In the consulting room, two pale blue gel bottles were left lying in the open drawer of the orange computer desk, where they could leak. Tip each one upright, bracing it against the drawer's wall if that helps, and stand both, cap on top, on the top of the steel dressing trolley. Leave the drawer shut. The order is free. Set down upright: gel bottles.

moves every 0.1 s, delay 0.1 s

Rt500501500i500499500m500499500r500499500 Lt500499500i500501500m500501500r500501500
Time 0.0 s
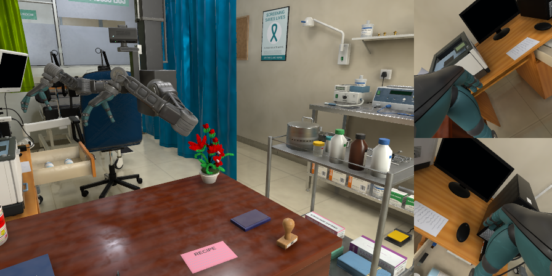C515 R275563630500600501415500447096t515488623i521606624m504606625r487607622e297542730 L380567565500600500585500552096t515512623i521394624m504394625r487393622e475570574

R500503501499500499500t500512501i500488501m500488500r500488500 L493501505t500489501i500512501m500512500r500512500
R501509503498500499500t500511501i500487501 L483503513500501499500i500513501
R500511504498499499500t500508501i500494501m500488500r500489500 L479505517500501498500t500492501i500506501m500512500r500512500
R500510503498499499500t500505500i500496500m500495500 L482505515500501498500t500494500i500504500m500505500r500505500
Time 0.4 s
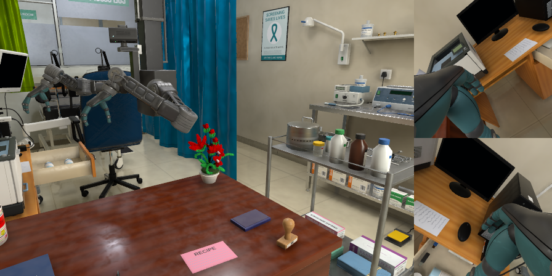C515 R275565631501600499415500447081t515498624i521594625m504596625r487596622e297543731 L376567568501600500586499551082t515502624i521406625m504404625r487404622e475566572

R501508502498499498500t500506501i500497500m500499500r500497500 L485504513500501499500t500494501i500503500m500501500r500503500
R501508503t501521500i500488500m500497500 L486503512t501479500i500512500m500503500e499467494
R500507503499500499500t500507500i500498500 L488504510500500500500t500493500i500502500e494480495
R500508502498500499500t500498500m500499500 L486505511500500500500t500502500m500501500e483504493
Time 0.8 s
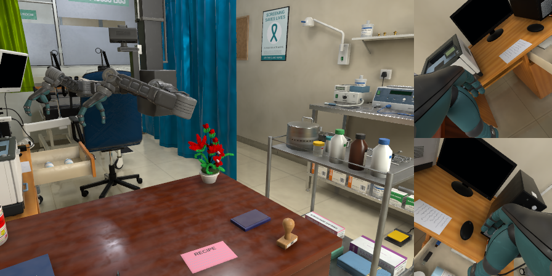C515 R276569632503600497416501446064t515511625i521587626m504592625r488592622e296546734 L370569574503600500586498550064t516489625i521413626m504409625r488408622e475550568

R500512504497499498500t499489500i500505500 L478507518500501499500t499511500i500495500e462530489
R500518506496499497500 L469509526499502499500e443543489
R500523508495499497500 L462511533498503499500
R500527508495499496500 L460514537498503499500
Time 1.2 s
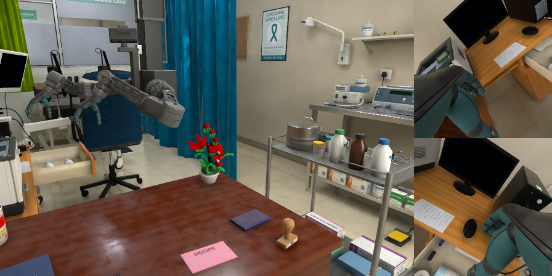C515 R276574633506600492416501445073t515503625i521591626m504591625r488592622e296549738 L360572582504600498587497548073t515497625i521409626m504409625r488408622e461558565

R501530509494498496500 L461516539498503500500
R500530509493498496500 L463518540497503501500
R500530509493499496500 L464519541497504502500
R500530508493499496500 L466521542496504503500
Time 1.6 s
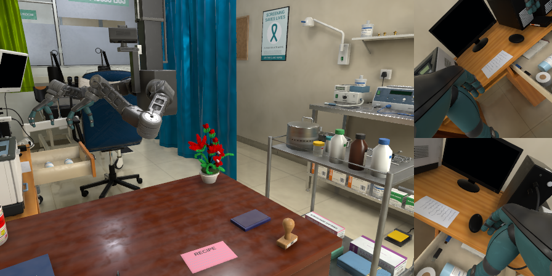C515 R276586636511598484418500443074t515502625i521591626m504591625r488592622e296557747 L345578598504600495589499545074t515498625i521409626m504409625r488408622e436571566

R499530508493499496500 L468523542496503504500
R498530508493499497500 L472525543495503506500e467515516
R497530508493500497500 L476528545495504507500e473515517
R498531508493500497500 L480530545494504509500e479517518
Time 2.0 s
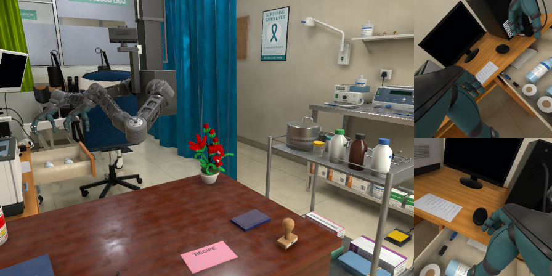C515 R276598639516595475418499442074t515502625i521591626m504591625r488592622e298564755 L332587615497599488591508540074t515498625i521409626m504409625r488408622e419578572

R498531508493500497500 L484533545494504511500e485521519
R497530507493500497500 L489536545493504513500e491525520
R496529506492500497500 L494538544493504514500e497529522
R496527506492500497500 L500539542492504516500e502528521
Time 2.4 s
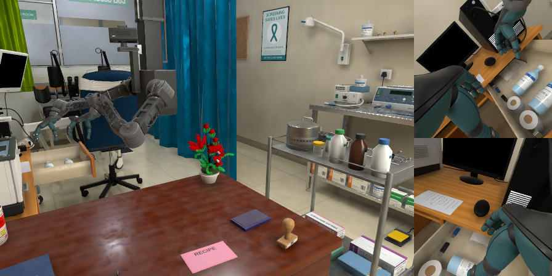C515 R275610642520592466418497443074t515502625i521591626m504591625r488592622e301570762 L325600634480596480591526534074t515498625i521409626m504409625r488408622e412586580

R496526506493500498500 L505540539492504517500e507525518
R496524505494501498500 L510540537492503517500e509522517
R496522504494501498500 L513539533492503518500e510520516
R495520504494501498500 L516537530492503518500e511519515
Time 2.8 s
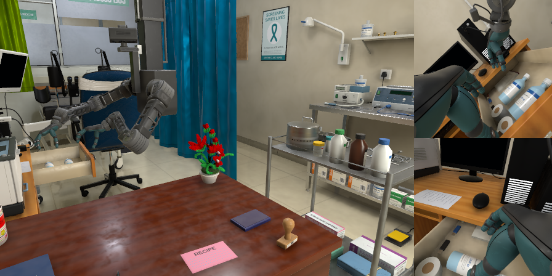C515 R274620643523587457418494444074t515502625i521591626m504591625r488592622e304575767 L327615649458586471583549526074t515498625i521409626m504409625r488408622e414596588

R495519504495501499500 L518535526493503517500e511518514
R496516502495501499500 L518532523494503516500e509515514
R496515502496501499500 L517528519495502514500
R496513501496501499500 L515523515495502512500
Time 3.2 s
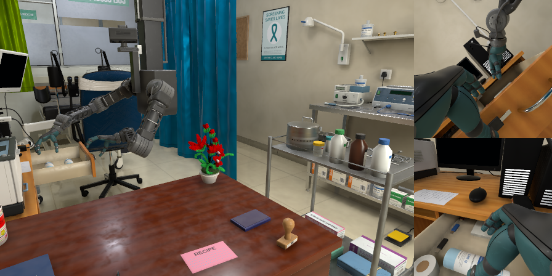C515 R272627645524583450417492445074t515502625i521591626m504591625r488592622e306578769 L333629660438571466570570518074t515498625i521409626m504409625r488408622e418604594

R497511502497501500500 L513518512496502509500
R498509501497500500500 L511515509497501507500
R498506501498500500500 L507510505498501505500
hold
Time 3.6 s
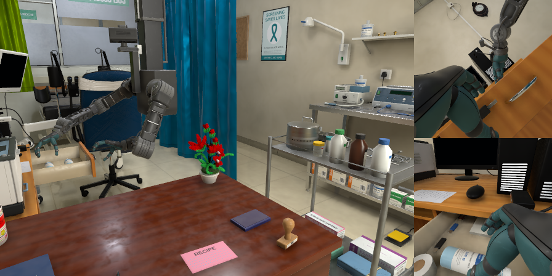C515 R271631645525581447417490446074t515502625i521591626m504591625r488592622e308580769 L338635664429560464560579513074t515498625i521409626m504409625r488408622e420608599

R499500500
hold
L500500500
L499502500
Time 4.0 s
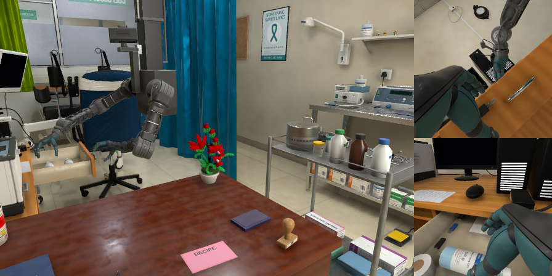C515 R271632645524581446416489446074t515502625i521591626m504591625r488592622e308580769 L338636664428559464559580512074t515498625i521409626m504409625r488408622e421608599

L495509499500499500500
L491517499e494502507
L492523499500499500500e494503508
L495525499
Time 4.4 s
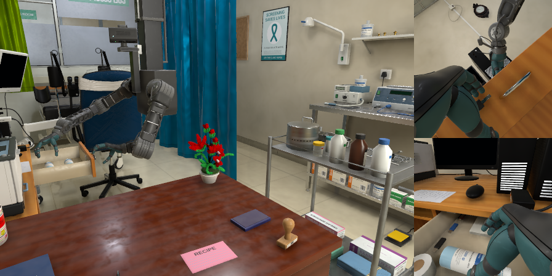C515 R271632645524581446416489446074t515502625i521591626m504591625r488592622e308580769 L336640664428559463559580512074t515498625i521409626m504409625r488408622e420609601

L500526498
L504526496
L507523493m500502500
L508520490r500503500
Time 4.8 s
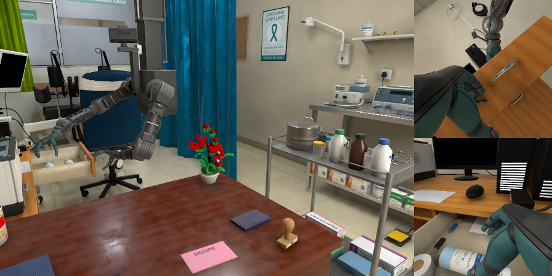C515 R271632645524581446416489446074t515502625i521591626m504591625r488592622e308580769 L336650663428559463559580512074t515498625i521409626m504408625r487406621e420610603

L508514489
L507509491r500504500
L505504494r500504500
hold
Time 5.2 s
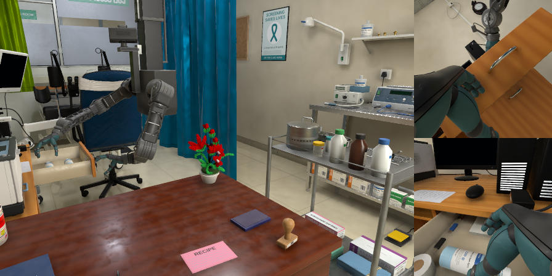C515 R271632645524581446416489446074t515502625i521591626m504591625r488592622e308580769 L338656660428559463559580512074t515498625i521409626m504409625r488408621e423610602

L500500499
Lr499501501
hold
hold
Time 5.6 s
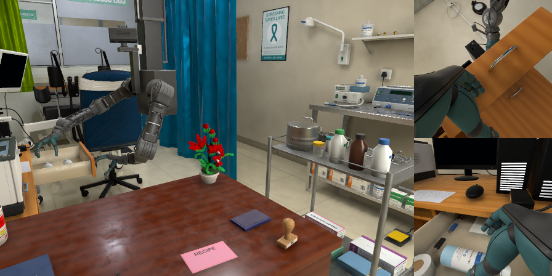C515 R270632645524581446416489446074t515502625i521591626m504591625r488592622e308580769 L339656659428559463559580512074t515498625i521409626m504409625r488408622e423610602

R501510496 L503496508501500499500e496500503
R503520493t500502500i500497500m500495500r500495500 L506491517r498501500
R504528492 L508483525502502498500r499501500
R504529493499500499500m500495500r500495500 L508478528503504496500r500499500
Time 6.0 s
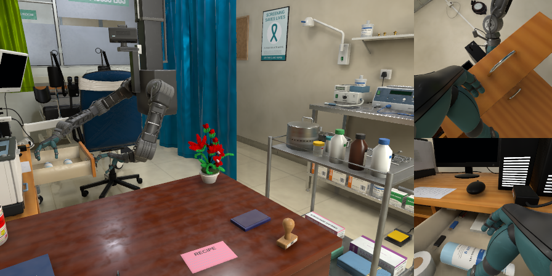C515 R271636643524581446416489446071t515503625i521590626m504589625r488590622e308582767 L340653663429560464560579513074t515498625i521409626m504409625r487409622e422610603

R503527495t500502500i500497500m500495500r500495500 L505474525505505495500
R501522495i500497500m500495500r500495500 L502473518506505494500
R500516497i500497500m500495500r500495500 L499475511506505494500e496494491
R501511498t500502500i500497500m500495500r500495500 L498478507505505495500e495493490
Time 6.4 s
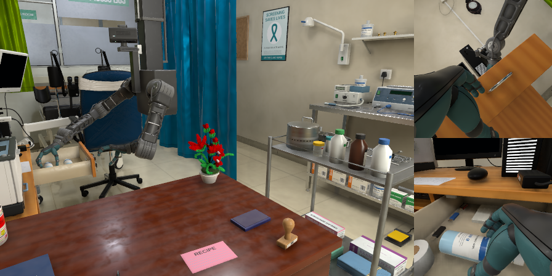C515 R272647641525580445416490446065t515505625i521586626m504583625r488583622e310586763 L342643673432568473567573514074t515498625i521409626m504409625r487408622e422611603

R500506500i500497500m500495500r500495500 L498483504504504496500
Ri500497500m500495500r500495500 L499487502503503497500
Rt500502500i500496500m500495500r500495500 L499493501
Ri500496500m500495500r500495500
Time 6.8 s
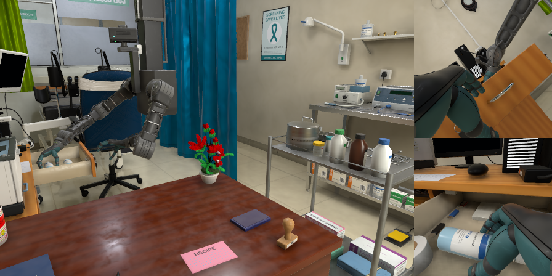C515 R272649641525580445416490446058t515506625i521583626m504577625r488577622e311588762 L342637674434573480572568514074t515498625i521409626m504409625r487408622e421608600

Rt500502500i500496500m500495500r500495500
Rt500502500i500495500m500495500r500495500
Rt500503500i500495500m500495500r500495500
Ri500494500m500494500r500495500
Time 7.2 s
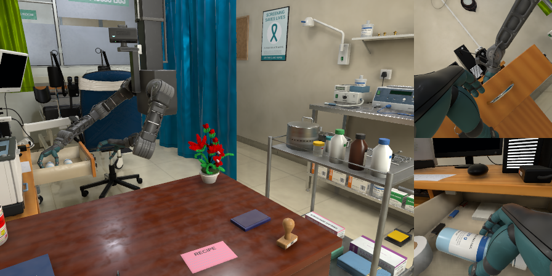C515 R272649641525580446416490446051t515509625i521577626m504571626r488571622e311588762 L342637674434573480572569514074t515498625i521409626m504409625r487408622e421608599

Rt500504500i500494500m500494500r500495500
Rt500499500i500493500m500499500r500495500
Ri500493499r500495500
Ri500496499r500495500
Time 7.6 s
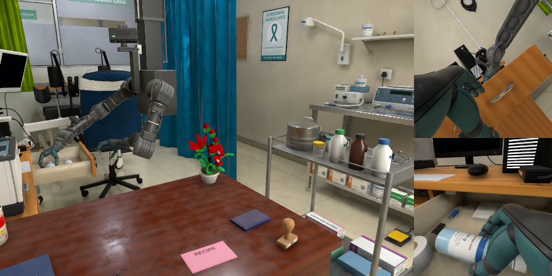C515 R272649641525580445416490446045t515509625i521570626m504568626r488565622e311588762 L342637674434573480572569514074t515498625i521409626m504409625r487408622e421608599

Rt501513499i500494499m500495499r500498500
Rt502526496i500490497m500492497
Rt502534494i499486496m500490497r500497499
Rt502531494i499485496r500495498
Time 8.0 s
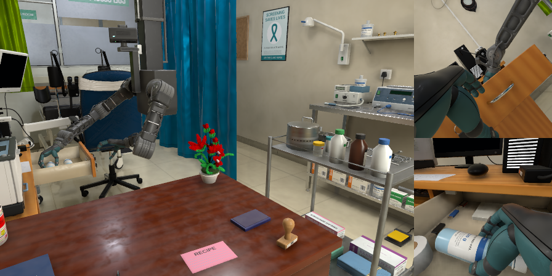C515 R272649641525580446416490446041t515511625i521569625m504567625r488563622e311588762 L342637674434573480572569514074t515498625i521409626m504409625r487408622e421608599

Rt502532493i499481495m501488496r500494498
hold
R500496500502499501500t501531493
R500486499505499503500
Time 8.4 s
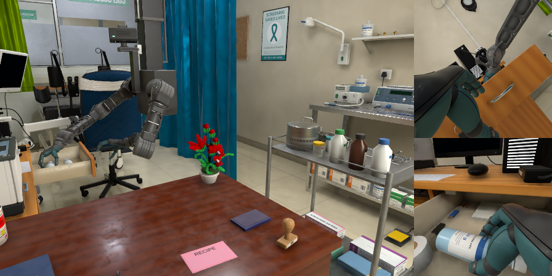C515 R272649641525580446416490446040t516512625i520568626m504566625r487561621e311588762 L342637674434573480572569514074t515498625i521409626m504409625r487408622e421608599

R500475499508500506500
R500465500511500508500
R499458502514500509500 L499498500500500499500
R498453503516500511500 L496495500501500498500
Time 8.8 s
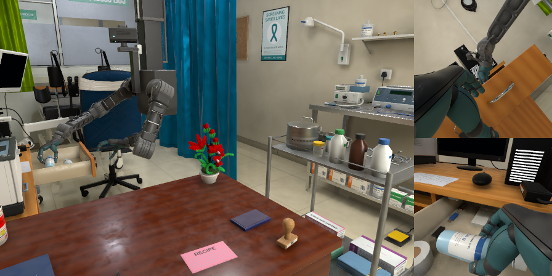C515 R272639641518588456418489444040t516512624i521568626m504566625r487560621e309585763 L342637674434573480572568514074t515498625i521409626m504409625r487408622e421608599

R498453504517500511500 L489490500502500496500
R498455505517499511500 L481482501503501493500
R497457506516499512500t499532493m500489496r501497499 L473475501503500489500
R497458507516499512500 L465470499504500486500e472491504
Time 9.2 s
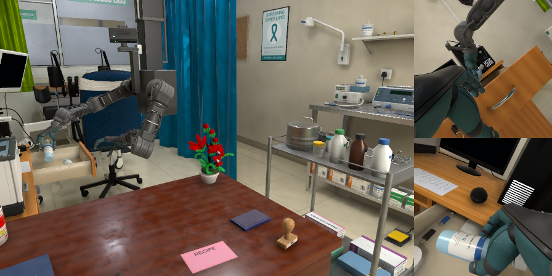C515 R271621644504598478420490441040t516512624i521568626m504566625r487560621e303576760 L337632675440578483577562515074t515498625i521409626m504409625r487408622e419607599

R496459508516499512500 L460469497504499485500e467490506
R495461509517499511500 L457471494503498484500e465489510
R494462510517499511500 L456477492502496483500e464489515
R494462511517499512500 L455482490501495483500e464487517
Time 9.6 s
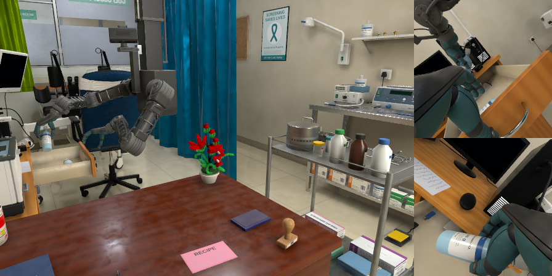C515 R268605649487599501422490438040t515512624i521568626m504566625r488561621e299567756 L322621673459590485588543519074t515498625i521409626m504409625r487408622e407604602

R494463511517499512500 L456488487500493484500e465487519
R493464510517500511500 L457493484499492485500e467486520
R492465511517500511500 L460498483498491485500e468484521
R491466511517500511500 L463502484497491485500
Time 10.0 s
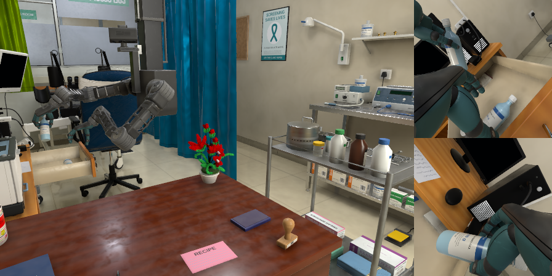C515 R265590654471593523424493436040t515512624i521568626m504566625r488561621e296558750 L305617668482597482593522528074t515498625i521409626m504409625r487408622e392598610

R490466511517499512500e497472490 L468507486496491486500
R490467511517500511500e497462491 L473512488495491487500e473478519
R490468511516500511500e498456493 L479515490494491489500e474476515
R490471511515500510500e501457495 L485518491494491490500e477479513
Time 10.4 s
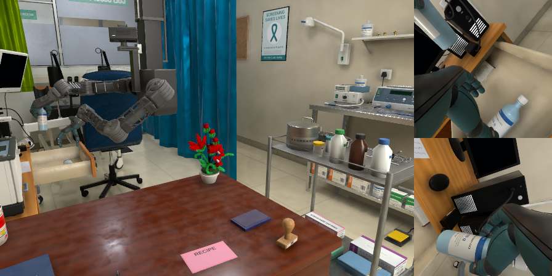C515 R260576659457579544425496434040t515512624i521568626m504566625r488561621e295546746 L294621663505597475592505539074t515498625i521409626m504409625r487408622e381590619

R491474510513500509500e503461496 L491517494495492492500e482481513
R493479509511500507500e504467496 L496517496495493493500e486484512
R494482506509500506500e504474496 L498515498495495495500e489487512
R495485505507500505500e504480497 L499513498496496496500e492490510
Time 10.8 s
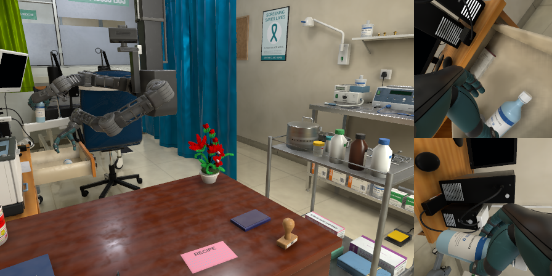C515 R256565664448564556426499433040t515512624i521568626m504566625r488561621e296530744 L291628660519593469588498548074t515498625i521409626m504409625r487408622e373583624

R496490504505500503500e503486498 L500510498497497497500e495494508
R498495502503500501500
hold
L500500500
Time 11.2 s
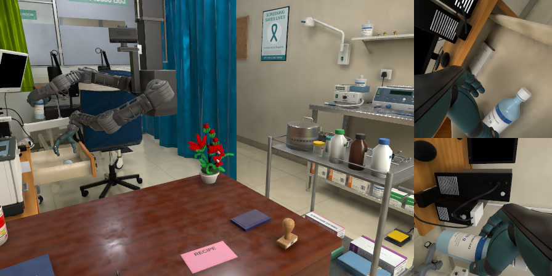C515 R255562666446559560426500433040t515512624i521568626m504566625r488561621e297524743 L291631660523591466586497551074t515498625i521409626m504409625r487408622e371580627

hold
hold
hold
L501511499e500499499
L501522498t500498500i500503500m500505500r500504499e500499499
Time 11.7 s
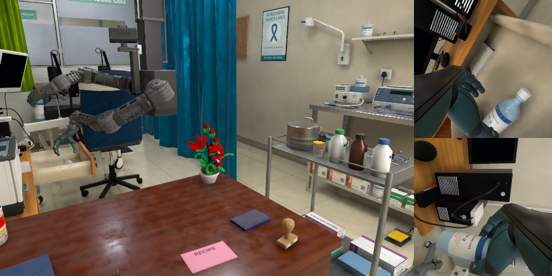C515 R255562665446559560426500433040t515512624i521568626m504566625r488561621e297524743 L291631660523591466586497551074t515498625i521409626m504409625r487408622e371580627

L502529497501499501500e502503500
L502529498i500503500m500505500r500504500
L502527498t500498500i500503500m500505500r500505500
L501523498i500503500m500505500r500505500
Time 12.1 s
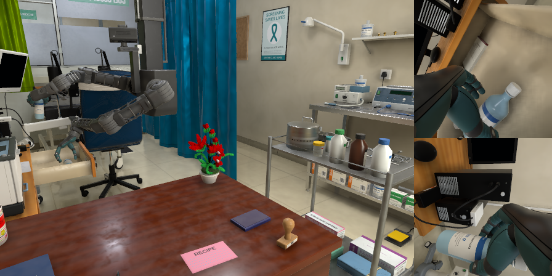C515 R255562665446559560426500433040t515512624i521568626m504566625r488561621e297524743 L292642659523592467585497552068t515496625i521412626m504414625r487412621e371581628

L500516499i500503500m500505500r500505500
L500512499t500498500i500504500m500505500r500505500
L500506500m500505500r500505500
Li500504500m500505500r500505500
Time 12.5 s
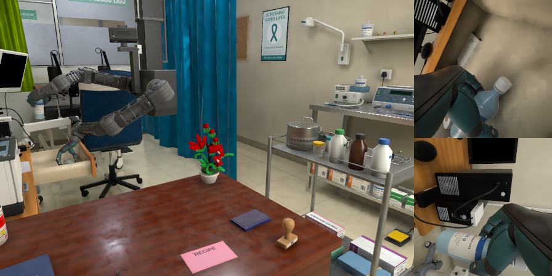C515 R255562665446559560426500433040t515512624i521568626m504566625r488561621e297524743 L292649659523592467586498552061t515494625i521416626m504420625r487419621e373584630

Lt500498500i500504500m500505500r500505500
L500500500t500498500i500504500m500505500r500505500
Lt500497500i500505500m500505500r500505500
Li500505500m500505500r500505500
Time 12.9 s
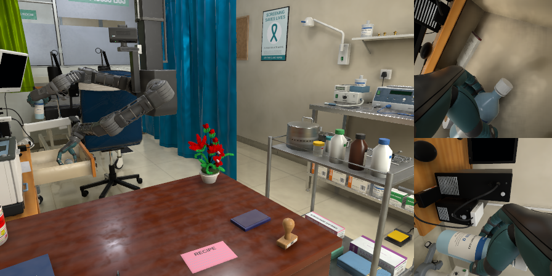C515 R255562665446559560426500433040t515512624i521568626m504566625r488561621e297524743 L292649659522592467586498552054t515492625i521421626m504426626r487425621e373584630

Rt499531493m501488496 Lt500497500i500506500m500505500r500505500
Lt500496500i500506500m500506500r500505500
Li500506500m500506500r500505500
Lt500501500i500507500m500500499r500505500
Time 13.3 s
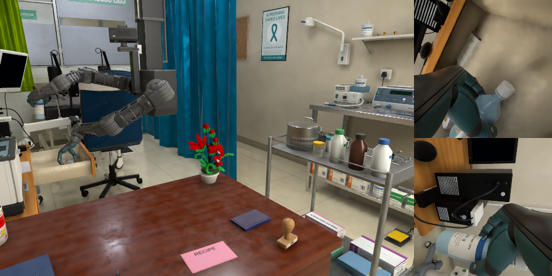C515 R255562665446559560426500433040t515512624i521568626m504565626r488561621e297524743 L292649659522592467586498552045t515490625i521428626m504431626r487430622e373584630

Li500507499m500499499r500499500
Li500507499
Li500506500r500498500
Lt500494500i500502500m500501500r500501500
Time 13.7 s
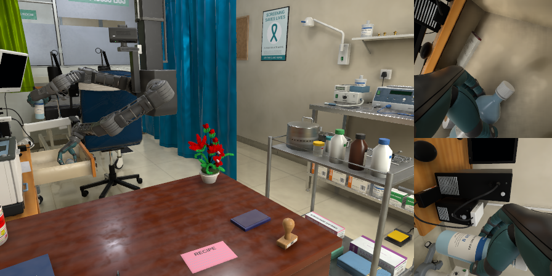C515 R255562665446559560426500433040t514512624i521567626m505565626r488561621e297524743 L292649659522592467586498552044t515492625i521435625m504431625r487431622e373584630

Lt501481498i500506498m500504499r500502499
Lt502471495i499512495m500507498r501504499
Lt502470494i499516494m500508497r501504499
Lt501470494i499519494m500511497
